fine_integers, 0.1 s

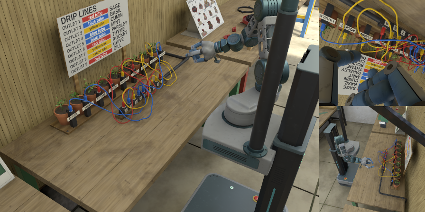R 467 -265 196, 88 26 -39, -11 92 38, 24, tips 0 -41 158, -17 0 123, 0 2 149, 23 0 94. Base. Camera -217 1057 916, 45 -68 -58, -84 -54 -1
46697,-26457,19639,1354,19947,4653,2399,0,-4122,15752,-1731,0,12251,0,177,14886,2267,0,9389,0,0,0

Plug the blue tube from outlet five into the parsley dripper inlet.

44778,-21268,19258,2401,19720,5521,2434,0,-4196,15757,-2354,0,11266,0,250,14925,2365,0,9843,2,1,0
